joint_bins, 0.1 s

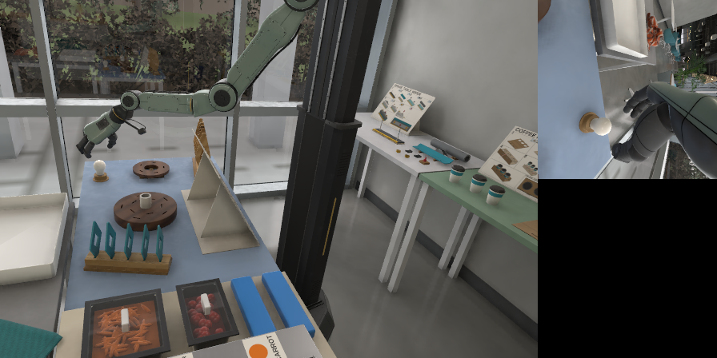R joints 40 26 59 9 -43 -73, 620 -449 902, 2 -61 -79, 96 23 -16, 68, tips 19 12 148, 31 100 150, 8 99 150, -14 48 79. Torso joints 813. Base. Camera 815 974 1486, -52 -73 -44, -84 53 11

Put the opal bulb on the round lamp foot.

128 128 128 128 129 128 151 128 128 128 128 128 128 128 128 128 128 128 128 124 128 128 128
